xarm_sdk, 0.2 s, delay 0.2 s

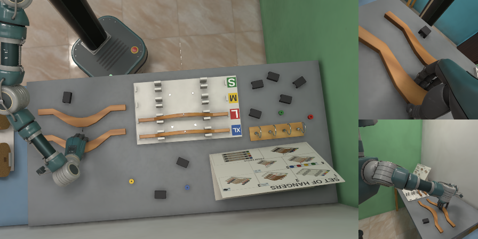R 430 -467 796, -2 -2 -100, -70 71 0, 38, tips 15 19 125, 21 73 126, 4 72 125, -13 72 122, -28 74 109. Base. Camera 798 -224 2119, -9 10 -99, 76 65 -1
arm.set_servo_cartesian([430.3, -467.4, 796.4, 179.9, -1.5, -135.2])
arm.set_gripper_position(340)
arm.move_thumb(14.9, 18.7, 124.9)
arm.move_index(21.3, 72.6, 125.6)
arm.move_middle(4.5, 71.6, 125.3)
arm.move_ring(-13.0, 72.3, 121.8)
arm.move_little(-27.6, 73.9, 109.4)
base.move(0.0, 0.0, 0.0)

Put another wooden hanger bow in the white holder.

arm.set_servo_cartesian([430.4, -467.5, 796.4, 179.9, -1.5, -135.2])
arm.set_gripper_position(181)
arm.move_thumb(20.1, 61.9, 107.2)
arm.move_index(20.6, 51.0, 119.2)
arm.move_middle(4.4, 63.1, 122.0)
arm.move_ring(-12.4, 64.9, 119.9)
arm.move_little(-27.6, 73.3, 109.5)
base.move(-0.1, 0.0, 0.0)
